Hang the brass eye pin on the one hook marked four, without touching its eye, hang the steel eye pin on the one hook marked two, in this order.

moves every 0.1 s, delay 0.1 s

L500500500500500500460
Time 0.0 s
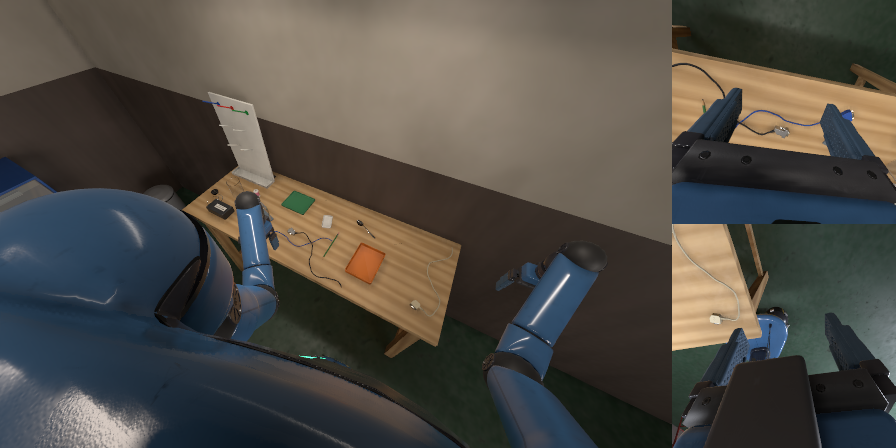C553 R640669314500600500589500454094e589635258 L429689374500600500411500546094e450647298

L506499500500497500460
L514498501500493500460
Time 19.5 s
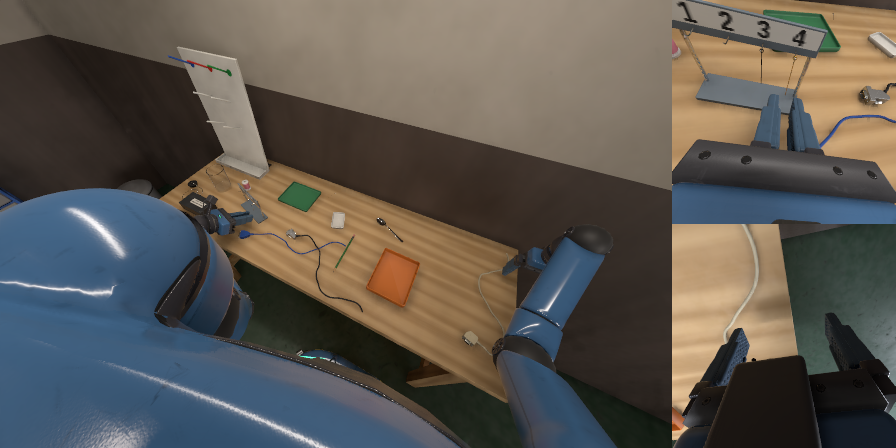C553 R647664325506600505589497455094e594629264 L416665388561548563571500430015e434645294

L482487483
L484475492498501500497
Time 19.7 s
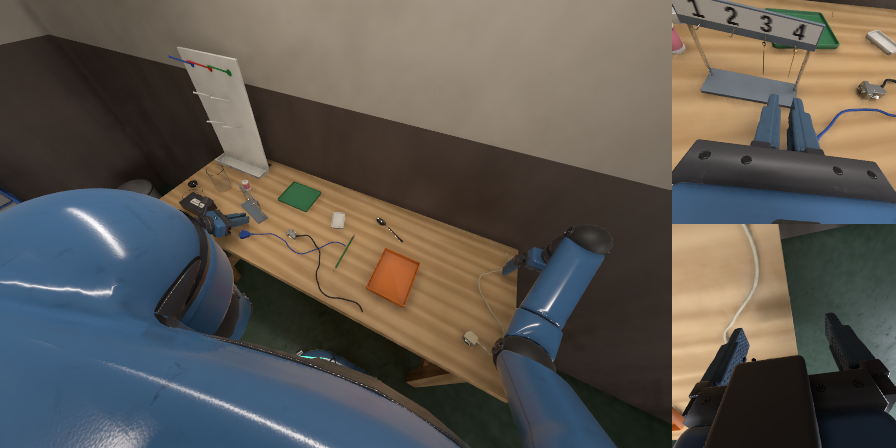C553 R647664325506600505589497455094e594629264 L413664385561548563571500430015e433645293

L490464508494502501496
L497460522491502502500
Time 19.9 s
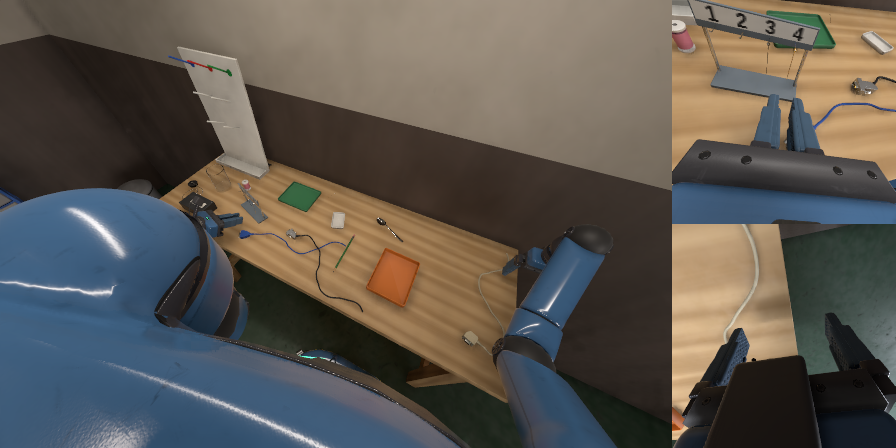C553 R647663325506600505589497455094e594629264 L409659383562549562571499430015e431644294

L505461531489503503500
L513466535487503503500
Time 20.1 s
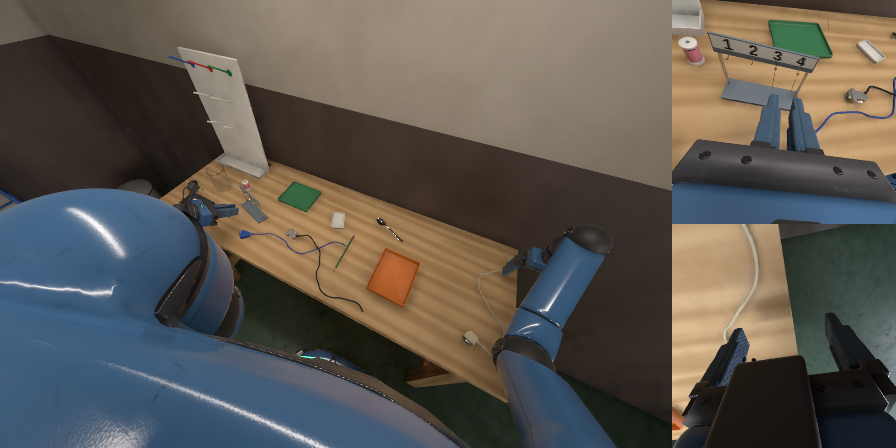C553 R647663325506600505589497455094e594629264 L408650388562554557570495429012e427640300

L520471537486503504497
L527479535486504506500
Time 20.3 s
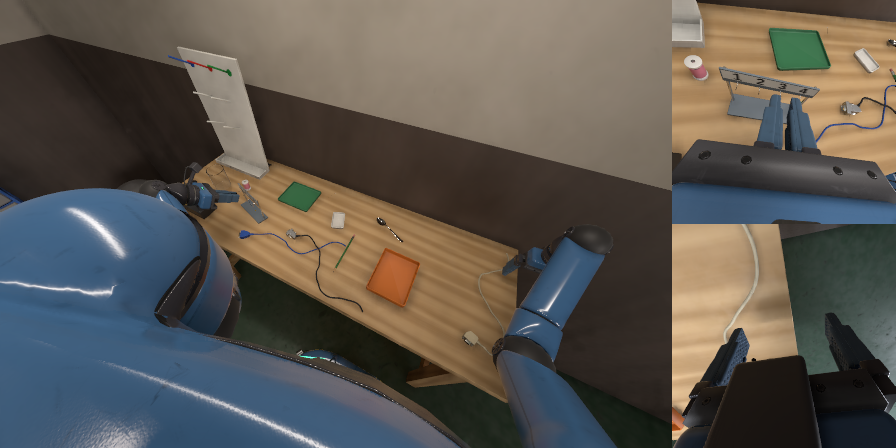C553 R647664325506600505589497455094e594629264 L411642395562561550568490428011e423634309

L535489533486504508497
L541501528486503509500
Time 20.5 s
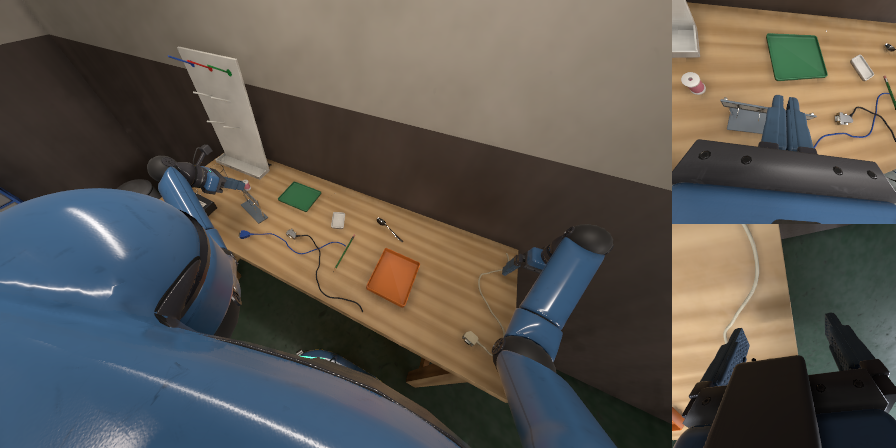C553 R647663325506600505589497455094e594629264 L417637404561568541567484427005e423628319

L545510523487502509500
L546517518488502509500
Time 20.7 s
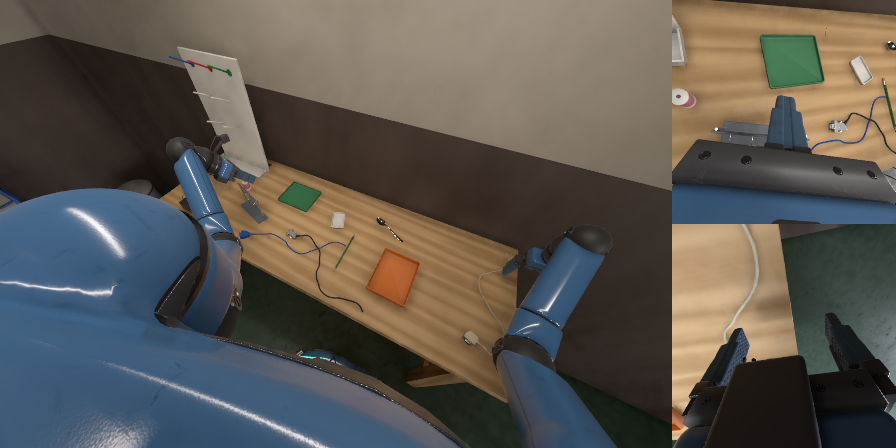C553 R647664325506600505589497455094e594629264 L426637410557576531566481427000e427623327

L546521514489502510500
L545523511491502511500
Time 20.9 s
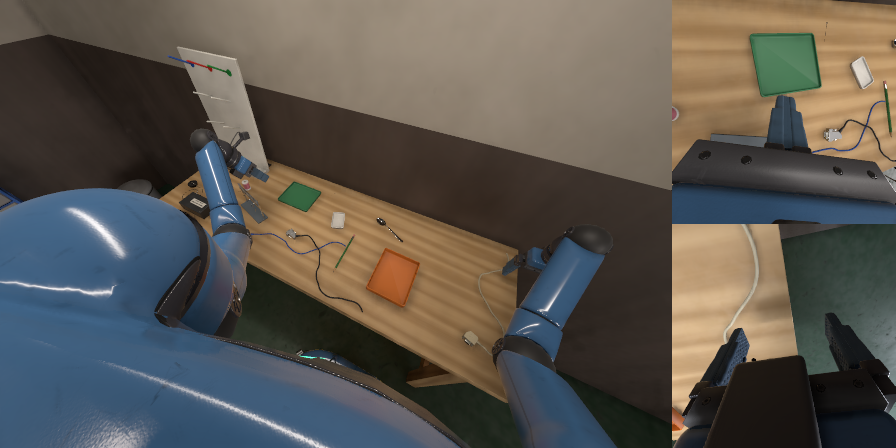C553 R647664325506600505589497455094e594629264 L436641414552583522566478428000e433621332

L545526508493502511500
L545526506493502511500
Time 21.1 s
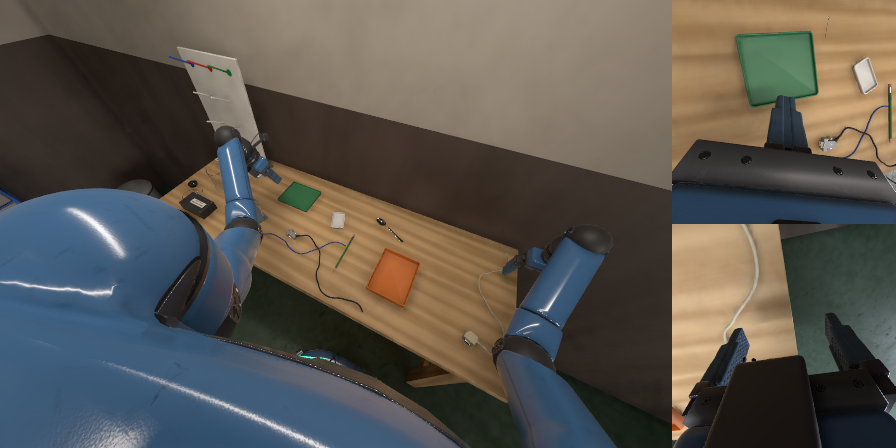C553 R647664325506600505589497455094e594629264 L446647417545588515567478429000e440620335

L545526505494501511500
L545525504495501512500
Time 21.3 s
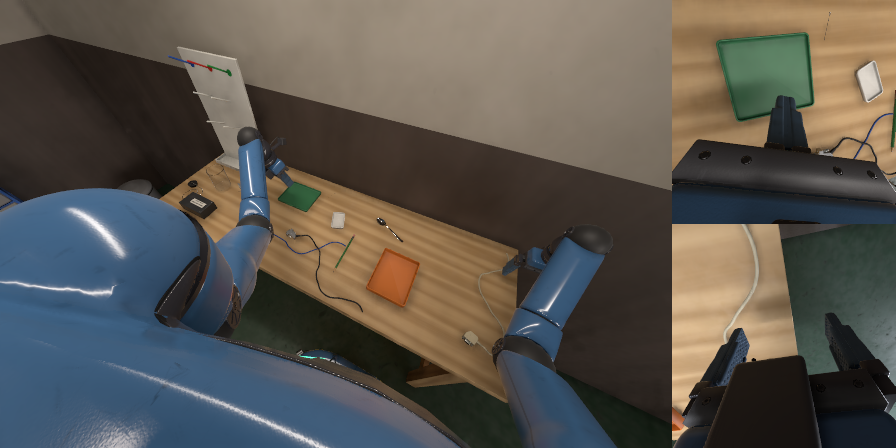C553 R647664325506600505589497455094e594629264 L457653419537592509567480429000e447619337

L546525503495502513500
L545520503497502514500
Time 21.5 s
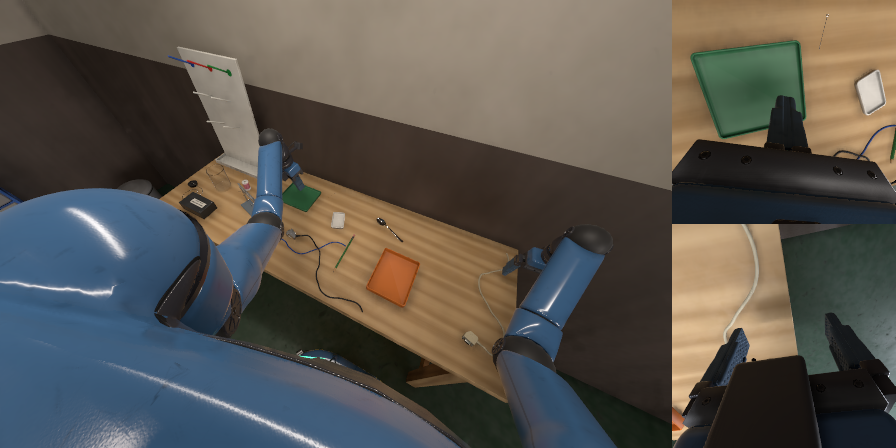C553 R647664325506600505589497455094e594629264 L467659420529596504568483429000e454618339

L543513503498502516500
L536506502499502515500
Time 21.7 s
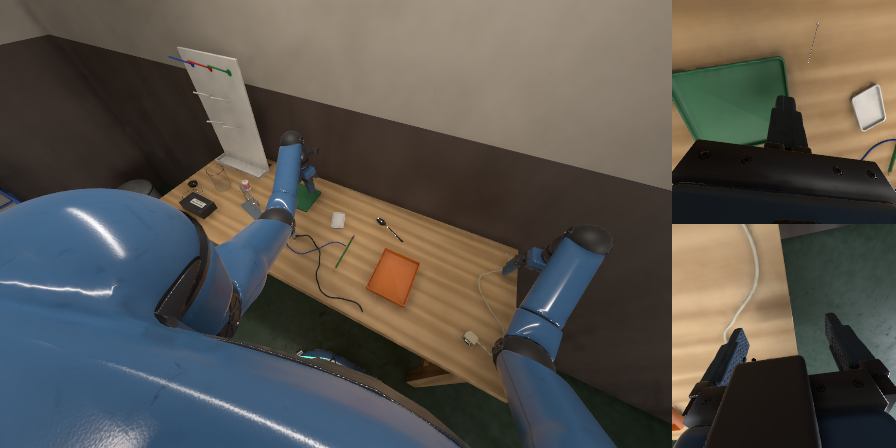C553 R647664325506600505589497455094e594629264 L477664421518598501569488428000e462616341

L526498502500501512500
L514496501501501507500
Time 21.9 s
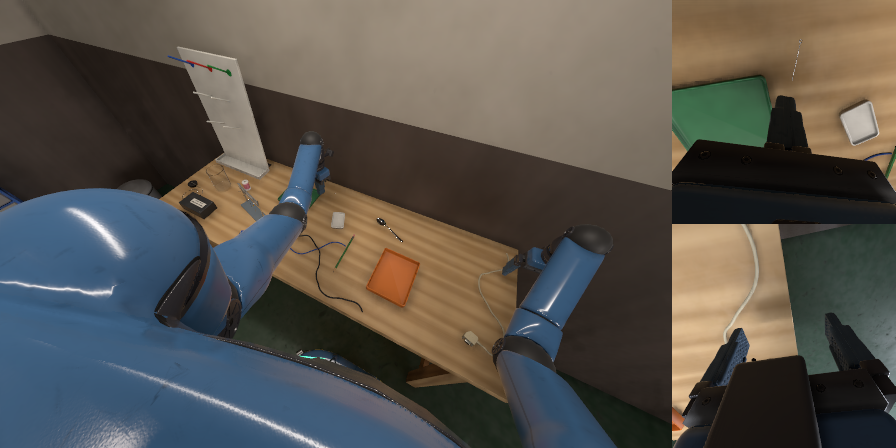C553 R647664325506600505589497455094e593629264 L485665421506600499569495427000e470612342

L505497500
L500499500500500500500
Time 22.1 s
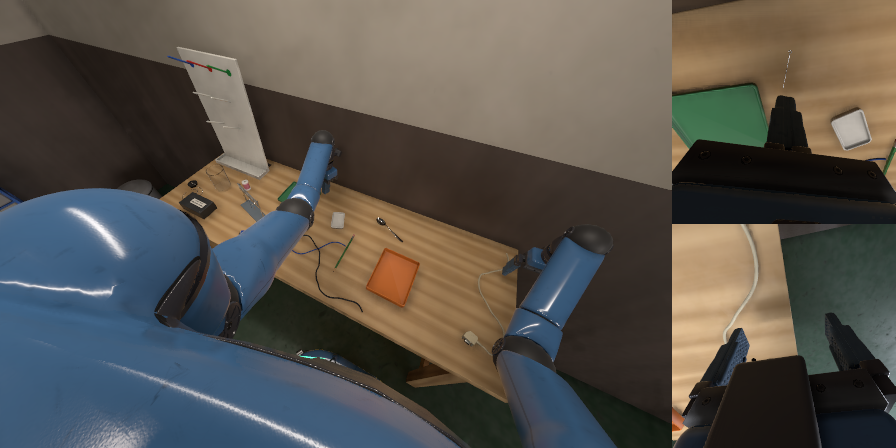C553 R646664325506600505589497455094e593629264 L489664422500600500568500427000e473610343

hold
hold
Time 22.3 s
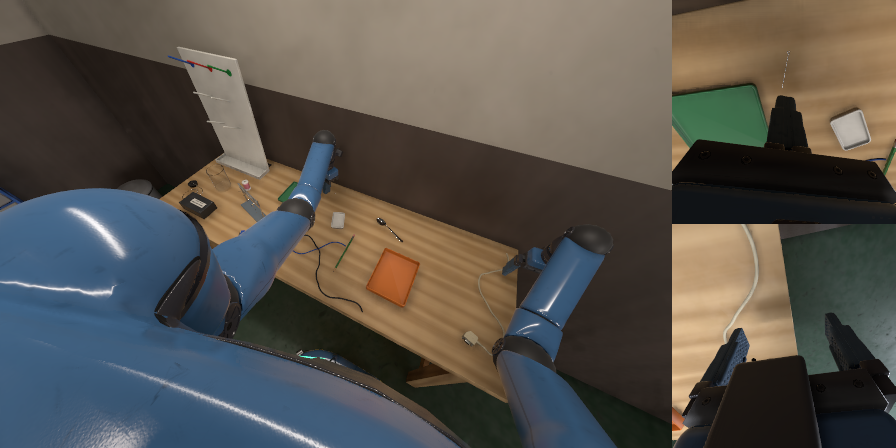C553 R647664325506600505589497455094e594629264 L489664422500600500568500427000e474610343

L500500500500500500509
hold
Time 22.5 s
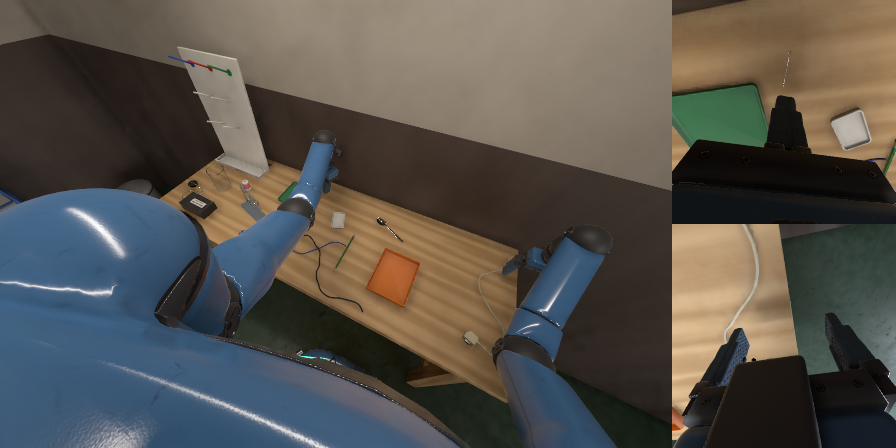C553 R647664325506600505589497455094e594629264 L489664422500600500568500427000e474610343

L500499499
hold
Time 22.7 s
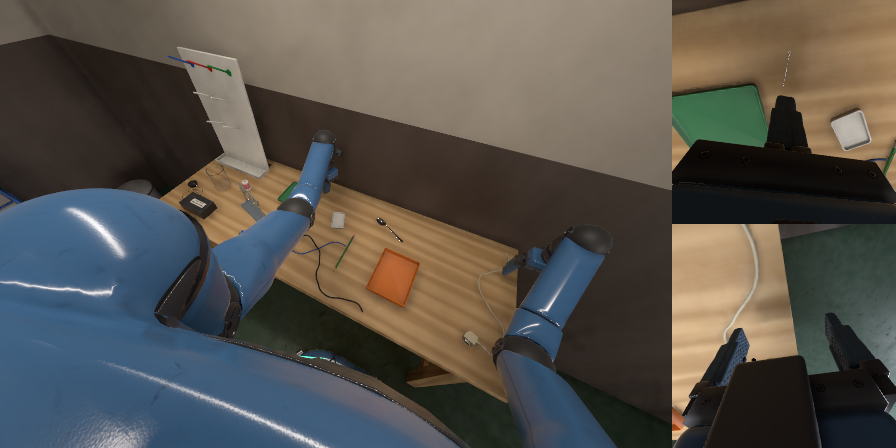C553 R647664325506600505589497455094e594629264 L489664422500600500568500427000e474610343

hold
hold
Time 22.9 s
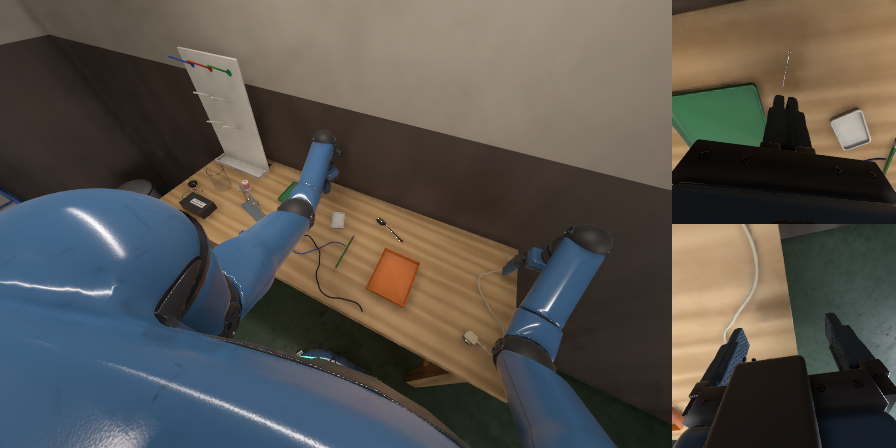C553 R647664325506600505589497455094e594629264 L489664422500600500568500427008e474610343

L499506501
L498516501
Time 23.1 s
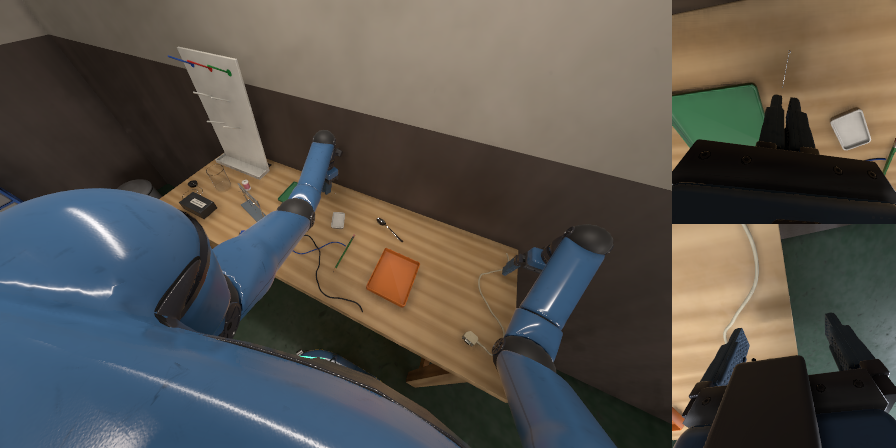C553 R647664325506600505589497455094e594629264 L489664422500600500568500427008e474610343

L498521501
L499519501
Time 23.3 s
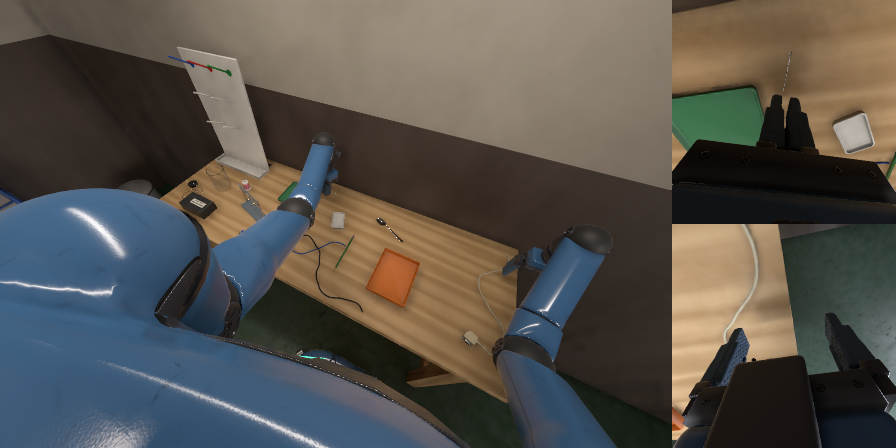C553 R647664325506600505589497455094e594629264 L489668422500600500568500427008e473610344

L499515501
L499512500
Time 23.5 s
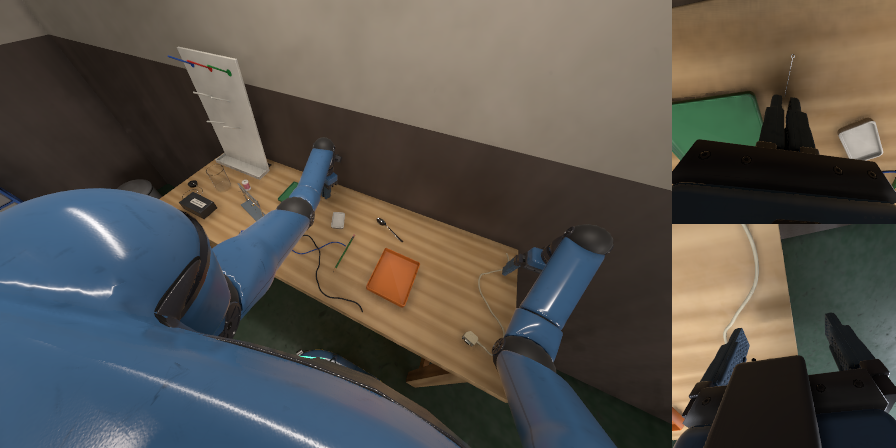C553 R647664325506600505589497455094e594629264 L489672422500600500568500427008e473609344

L500507500
hold
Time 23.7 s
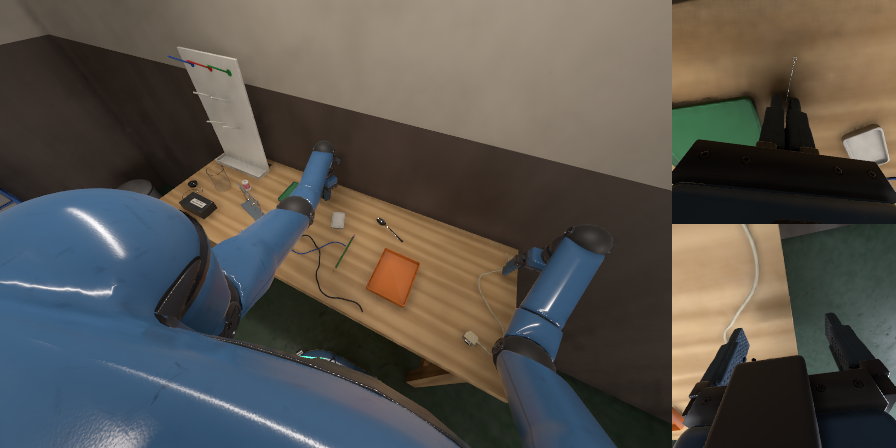C553 R647664325506600505589497455094e594629264 L488675422500600500568500427008e473609344

L500501500
hold
